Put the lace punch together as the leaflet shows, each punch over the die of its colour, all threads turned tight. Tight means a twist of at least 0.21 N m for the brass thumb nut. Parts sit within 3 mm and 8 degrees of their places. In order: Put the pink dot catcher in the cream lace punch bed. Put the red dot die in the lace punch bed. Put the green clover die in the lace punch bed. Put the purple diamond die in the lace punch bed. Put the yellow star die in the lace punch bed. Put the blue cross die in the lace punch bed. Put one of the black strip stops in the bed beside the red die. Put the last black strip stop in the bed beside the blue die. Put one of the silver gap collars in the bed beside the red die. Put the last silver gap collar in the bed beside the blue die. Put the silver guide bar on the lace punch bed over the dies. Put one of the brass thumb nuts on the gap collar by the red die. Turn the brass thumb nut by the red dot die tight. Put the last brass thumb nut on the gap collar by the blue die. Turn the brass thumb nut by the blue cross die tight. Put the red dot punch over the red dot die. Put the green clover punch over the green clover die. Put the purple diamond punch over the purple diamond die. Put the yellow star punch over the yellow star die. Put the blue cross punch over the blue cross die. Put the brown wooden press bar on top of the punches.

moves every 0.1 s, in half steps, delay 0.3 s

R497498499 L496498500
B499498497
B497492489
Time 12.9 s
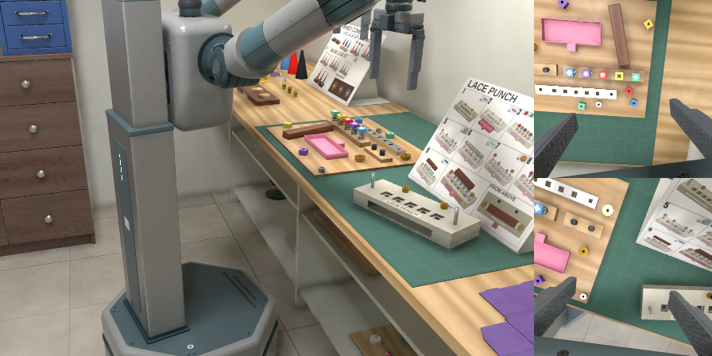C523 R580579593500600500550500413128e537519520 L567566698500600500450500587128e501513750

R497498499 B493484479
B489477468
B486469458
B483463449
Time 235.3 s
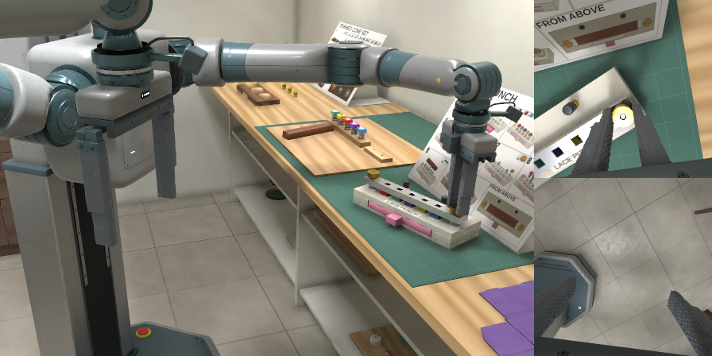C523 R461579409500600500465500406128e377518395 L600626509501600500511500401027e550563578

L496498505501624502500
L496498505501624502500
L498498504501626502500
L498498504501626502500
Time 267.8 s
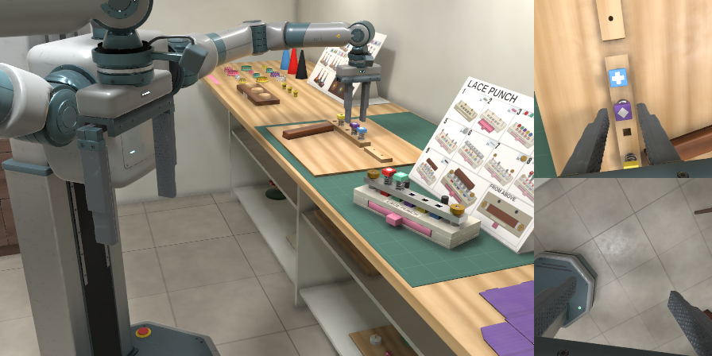C523 R461579409500600500465500406128e377518395 L571628669500600500405500469040e491567696

L498506501
hold
hold
L497498499502500499460
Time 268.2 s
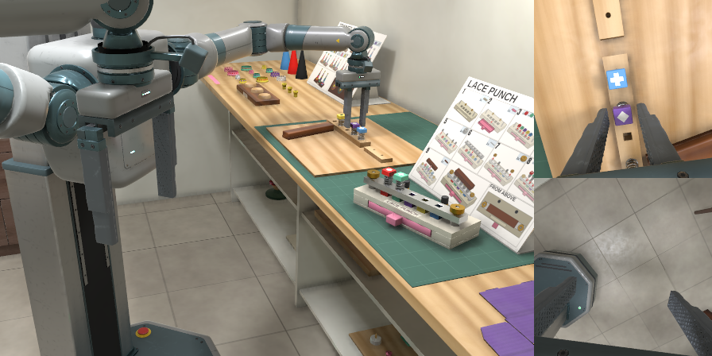C523 R461579409500600500465500406128e377518395 L571632669500600500404500470040e490567696

hold
hold
hold
L499494498
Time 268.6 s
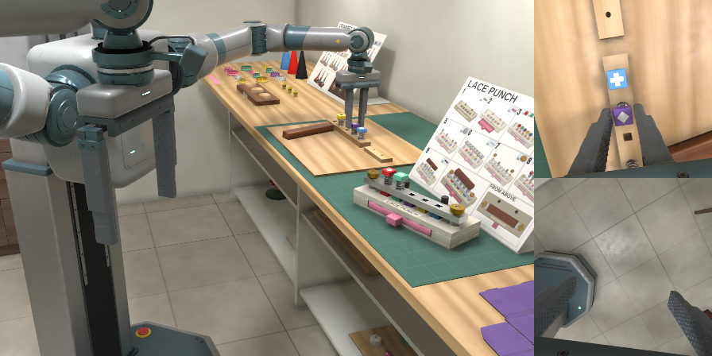C523 R461579409500600500465500406128e377518395 L571632669500600500404500470023e490567696

L499470498
L498438497
L499404487
L499388468500498500500
L505394436500494500500
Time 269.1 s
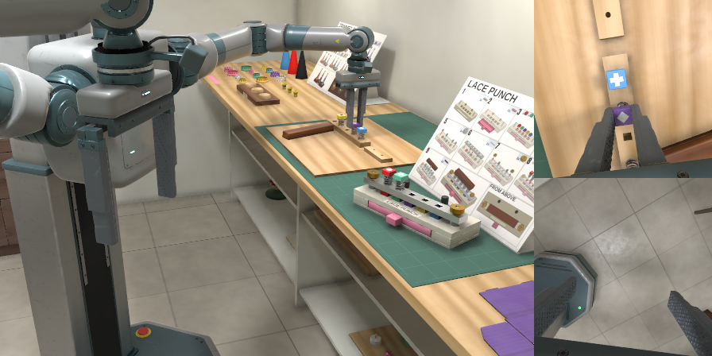C523 R461579409500600500465500406128e377518395 L571631669500600501404500470023e490567696

Re503498501 L507416406501492502500e558480468
L508448381501492502500
L508468370501492502500
L507482361498492501500
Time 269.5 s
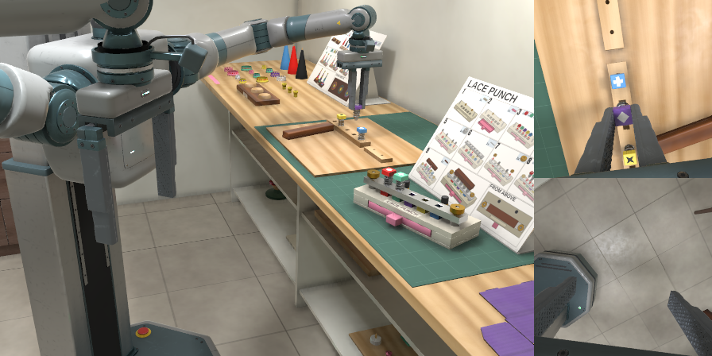C523 R461579409500600500465500406128e377518395 L571614664501600500405501469023e494566695

L508486363498490501500
L508488363497490499500
L508486363497490499500
L508488363499492498500
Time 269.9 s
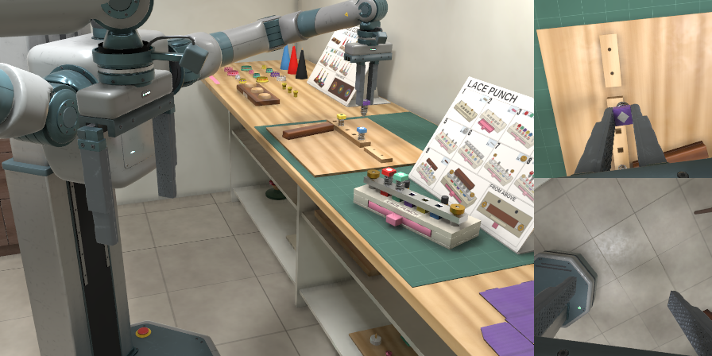C523 R461579409500600500465500406128e377518395 L573607643500600501407500464023e505562688

L510488362500492500500e576478422
L509488360500492500500e576480415
L510486362498490501500e573478409
L508486363497490499500
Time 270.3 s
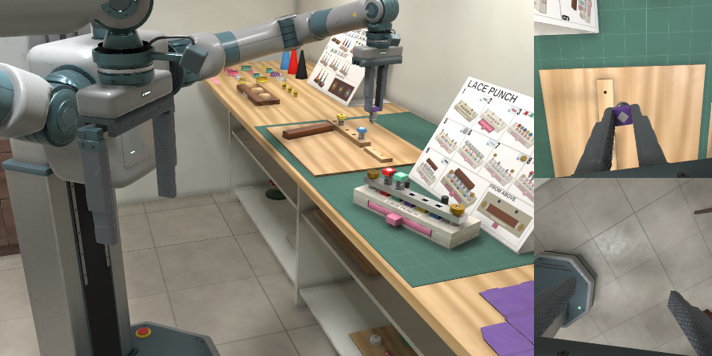C523 R461579409500600500465500406128e377518395 L575605619500600501409500459023e518561677

L510488364499492498500
L508488363499492498500
L508488363500492500500
L508486363500490500500
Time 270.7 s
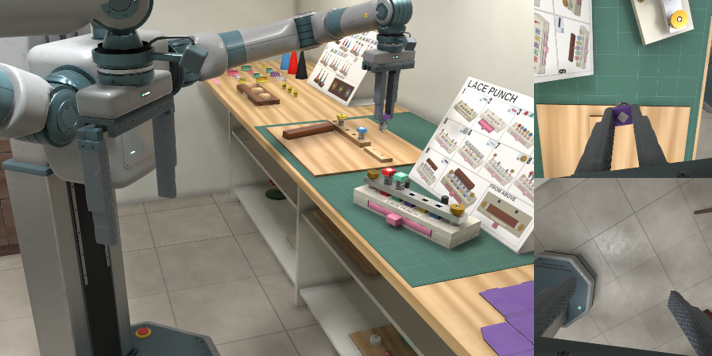C523 R461579409500600500465500406128e377518395 L577603594499600501411500454023e531557662

L510486364499490498500
L510486364499492498500
L510490364499492498500
L509506367499492498500e527490381
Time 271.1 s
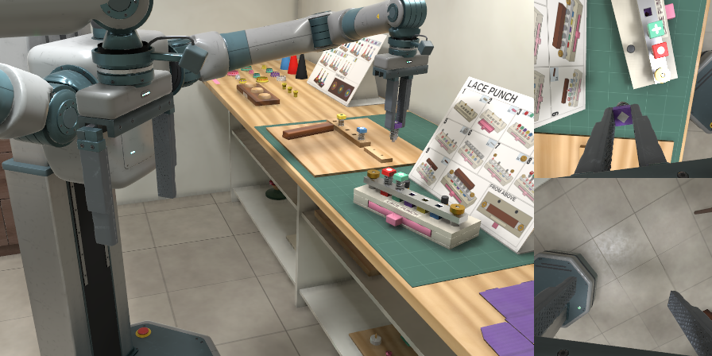C523 R461579409500600500465500406128e377518395 L579601570499600501414500449023e542554643

L508528377499490498500
L506558407499492498500
L504580439499494498500
L503576470
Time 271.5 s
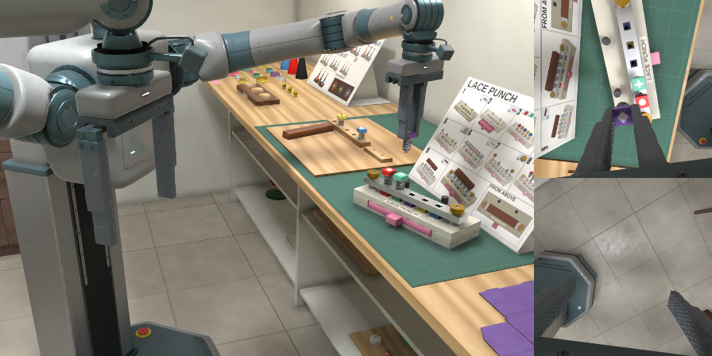C523 R461579409500600500465500406128e377518395 L581600546499600501417500445023e548552622

L501558490497498499500
L499528498
hold
hold
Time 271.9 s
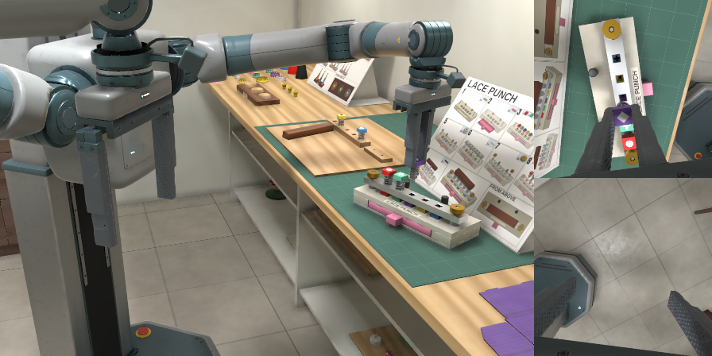C523 R461580409500600500465500406128e377518395 L582612533499600501419500441023e551557610

L499498503
hold
hold
hold
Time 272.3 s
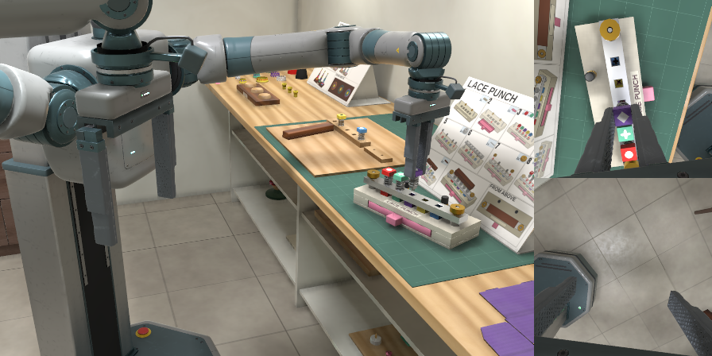C523 R461579409500600500465500406128e377518395 L582616532500600500419500441023e551559610

L499498506
hold
L499498506
hold
hold
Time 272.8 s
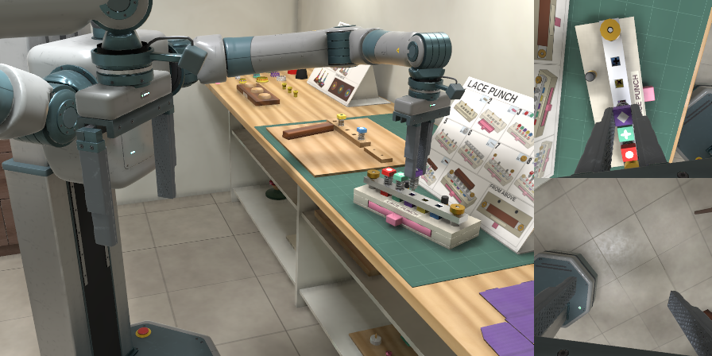C523 R461579409500600500465500406128e377518395 L583616532500600500419500441023e551559611

hold
L499502503
L499506503
L499512503
L498516504
L498518504
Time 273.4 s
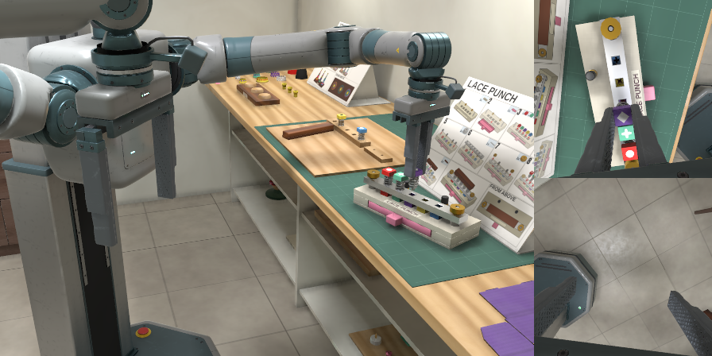C523 R461579409500600500465500406128e377518395 L583616533500600500419500441023e551559611

L498520504
L498520501
L498518501
hold
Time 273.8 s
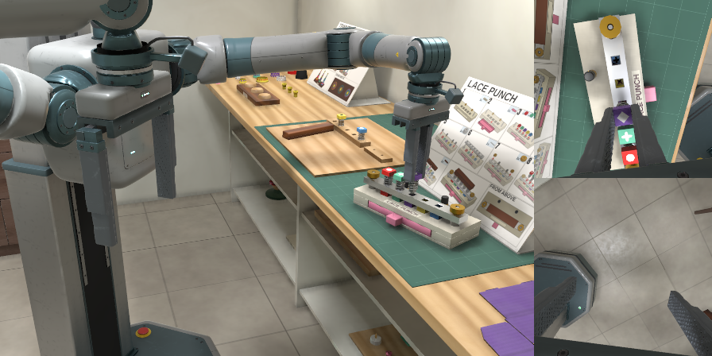C523 R461579409500600500465500406128e377518395 L583619533500600500419500441023e551560611

hold
hold
L497502502500500500517
hold
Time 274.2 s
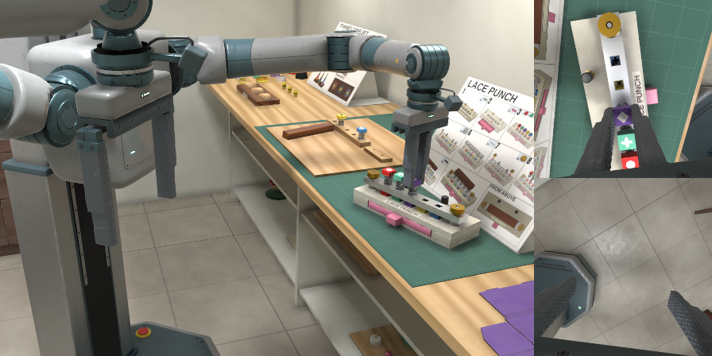C523 R461579409500600500465500406128e377518395 L583622533500600500419500441023e551562611

hold
hold
L499484503
L499462503
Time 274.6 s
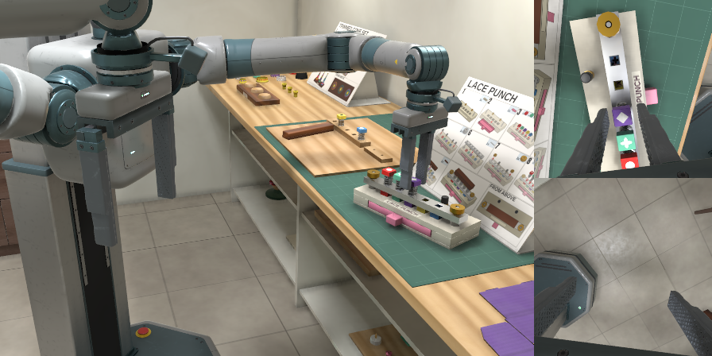C523 R461580409500600500465500406128e377518395 L582622533500600500419500441040e551562611

L498446520
L493446549500502500500
L489460587500504500500
L487476614500506500500
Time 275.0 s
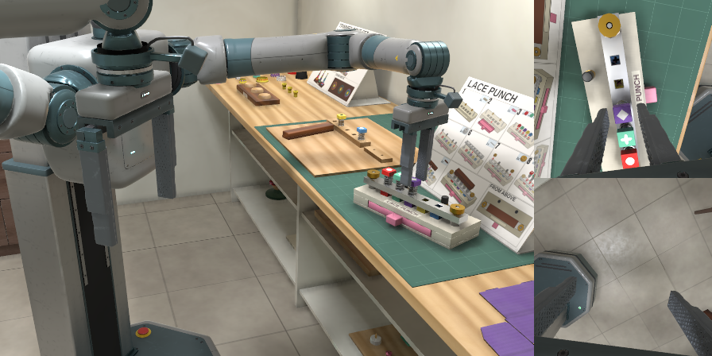C523 R461579409500600500465500406128e377518395 L582619533500600500419500441040e551561611

L485490630500506500500
L483498635500508500500
L482504637500508500500
L482506637501508502500e453506614
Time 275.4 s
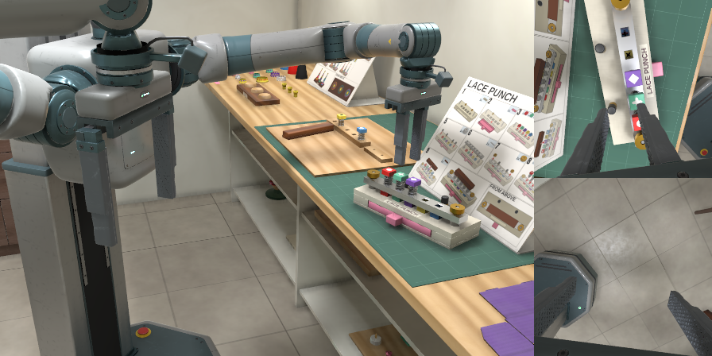C523 R461579409500600500465500406128e377518395 L581613547500600500418500443040e549558622

L483508635501508502500
L483508635501508502500
L483510635501508502500
L482510637501508502500
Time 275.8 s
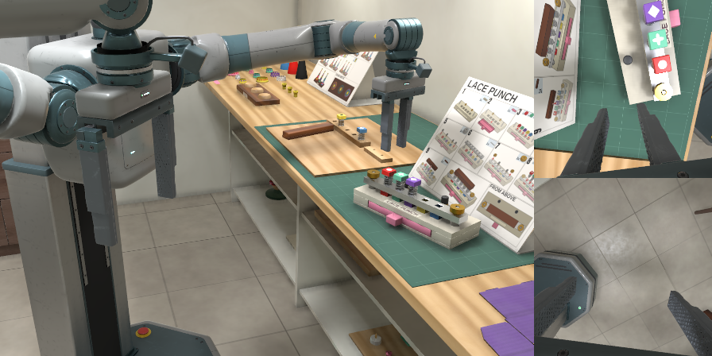C523 R461579409500600500465500406128e377518395 L578613571501600500415501447040e542560644

L483508635500508500500
L483508635500508500500
L483508635500508500500
L482510634501508502500
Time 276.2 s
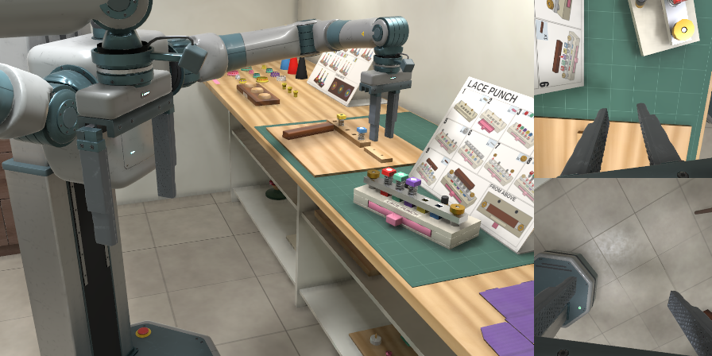C523 R461579409500600500465500406128e377518395 L575615594500600500413500451040e531562663

L482510634501508502500
L482508634500508500500
L483508635502508499500
L482508637502508499500
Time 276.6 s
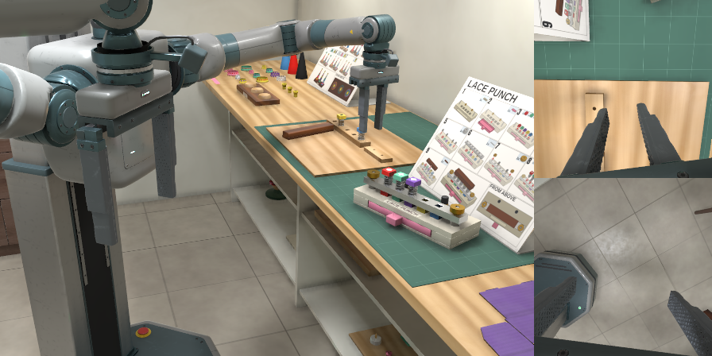C523 R461579409500600500465500406128e377518395 L572617618500600500410500456040e517564678

L482508637503508501500
L482508634500508500500
L482508634500508500500
L482510634500508500500
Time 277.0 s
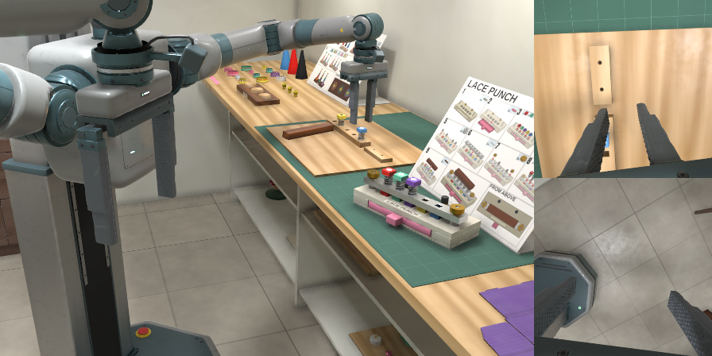C523 R461579409500600500465500406128e377518395 L569619641500600500408500460040e503566689

L482510634502508499500
L482510634502508499500
L483512628503506501500
L484516618503506501500
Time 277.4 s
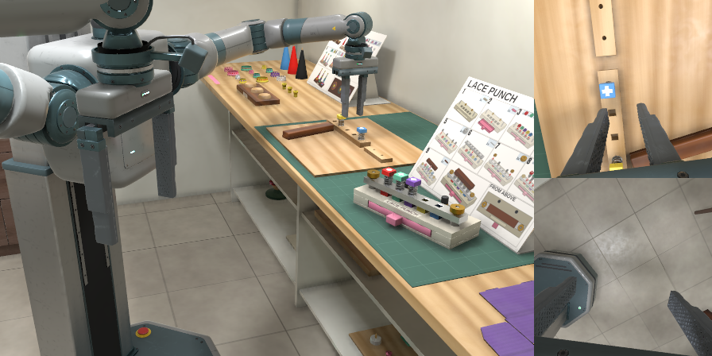C523 R461579409500600500465500406128e377518395 L567621665500600499406500465040e490566696

Re504498500 L487518596502506499500e473506510
L489518566
L494512536
L496506517
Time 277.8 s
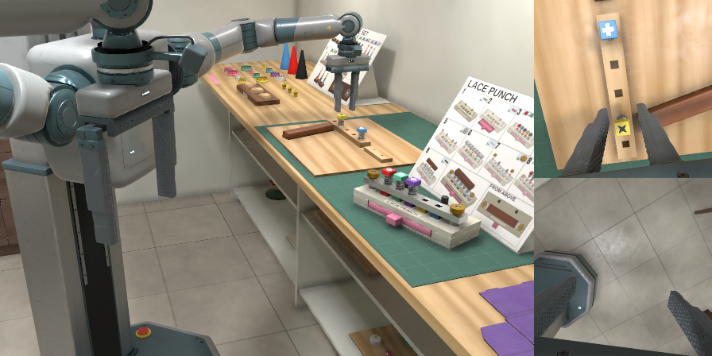C523 R461579409500600500465500406128e377518395 L564624687500600500405499469040e482566700

hold
hold
hold
hold
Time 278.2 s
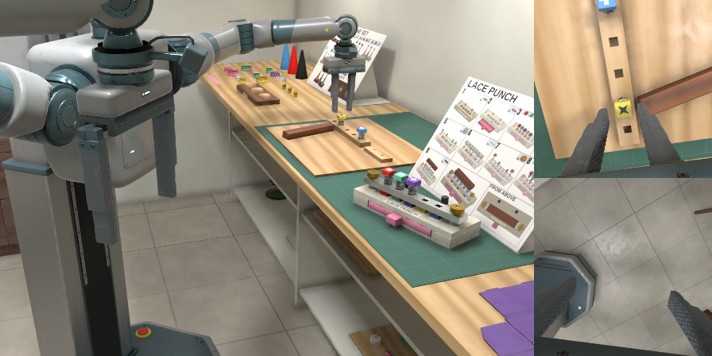C523 R461579409500600500465500406128e377518395 L563626694500600500404500470040e479567701

hold
L498498497
L499498494
hold
L498496497
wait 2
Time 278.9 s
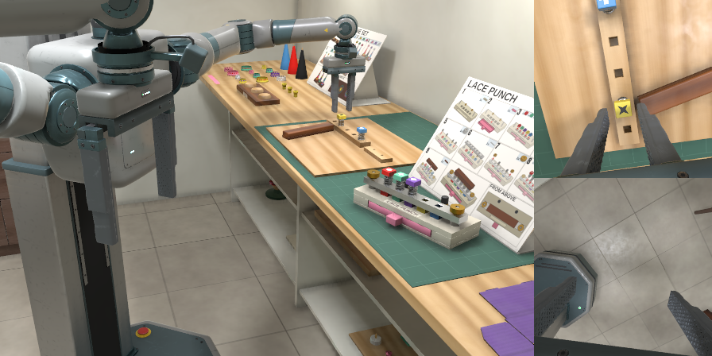C523 R461579409500600500465500406128e377518395 L563626693500600500405500470040e479567701

hold
L497510499
L497522499
L497528499
L498524501
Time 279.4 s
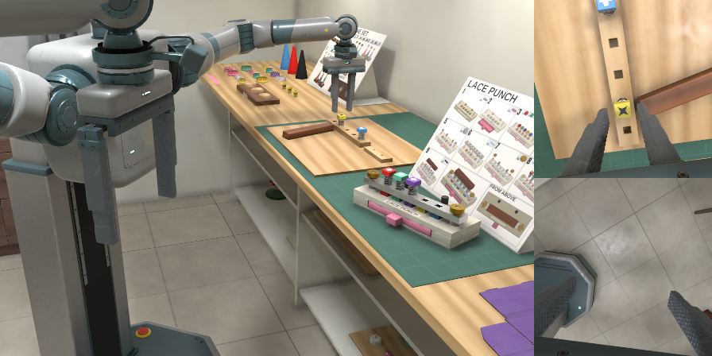C523 R461579409500600500465500406128e377518395 L563626693500600500405500470040e479567701

L498518501
L497512499
L497506499
hold
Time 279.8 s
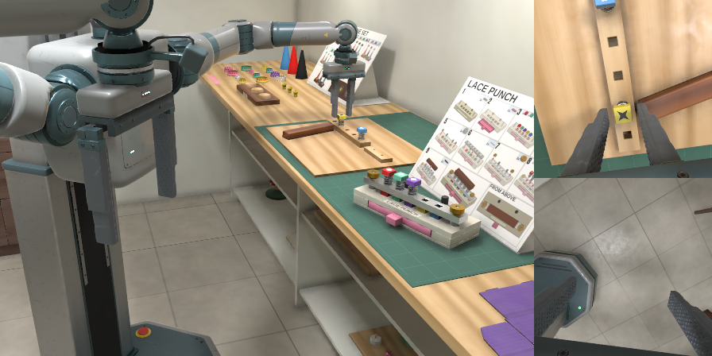C523 R461579409500600500465500406128e377518395 L563631693500600500405500470040e479567701

hold
L497498499500500500460
hold
hold
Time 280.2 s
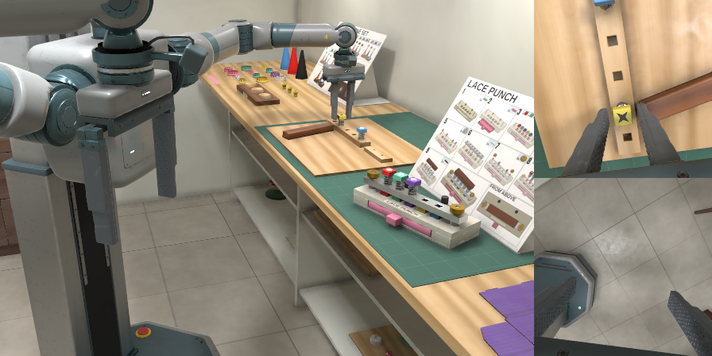C523 R461579409500600500465500406128e377518395 L563632693500600500405500470040e478567701

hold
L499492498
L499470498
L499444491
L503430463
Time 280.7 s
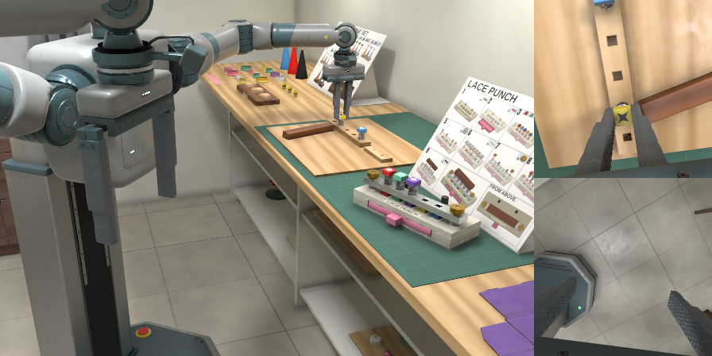C523 R461579409500600500465500406128e377518395 L563632693500600500405500470023e478567701

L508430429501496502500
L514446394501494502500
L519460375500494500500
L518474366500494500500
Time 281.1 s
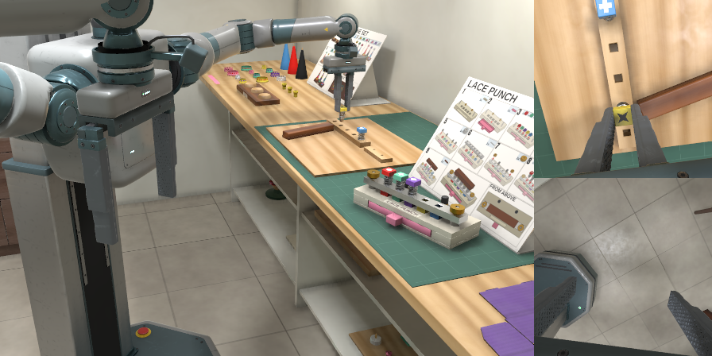C523 R461579409500600500465500406128e377518395 L563624690500600500405500470023e479567701

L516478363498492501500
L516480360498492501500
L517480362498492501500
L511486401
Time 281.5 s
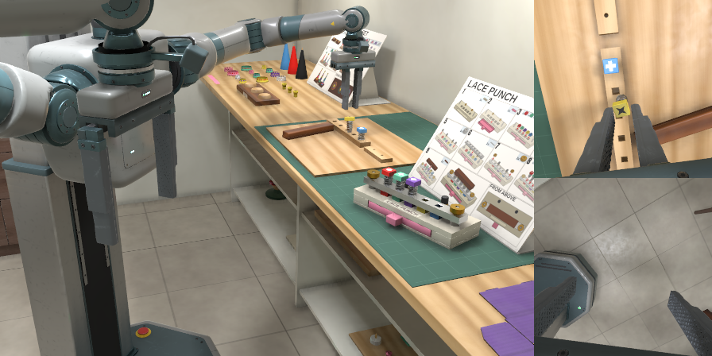C523 R461579409500600500465500406128e377518395 L567617669500600501406500466016e487566698

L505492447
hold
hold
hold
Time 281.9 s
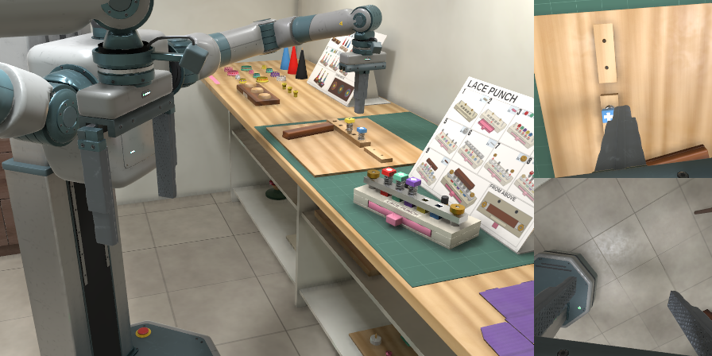C523 R461579409500600500465500406128e377518395 L570614648499600501407500462000e499565691

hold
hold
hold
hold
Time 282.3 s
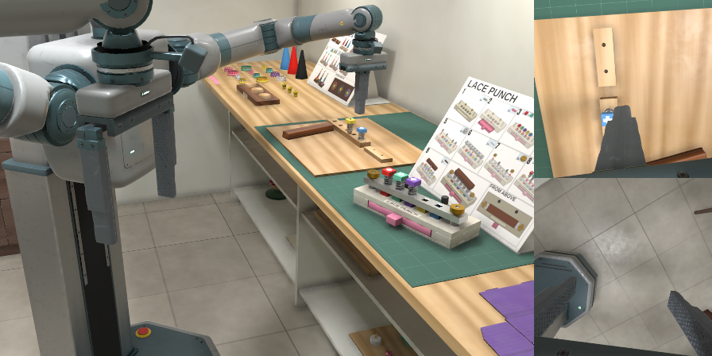C523 R461579409500600500465500406128e377518395 L570614647499600500407500462000e500565691

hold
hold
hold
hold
